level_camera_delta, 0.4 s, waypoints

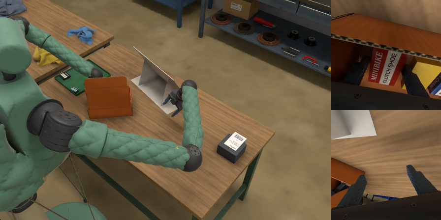R 34 1356 1345, -50 86 6, 56 38 -74, 80. L -404 1449 1473, 2 98 -21, 99 0 11, 65. Base. Camera 2251, 1 71 70, 100 -1 0

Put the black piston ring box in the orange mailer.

R500500500 L494413515500500500497 B500500500
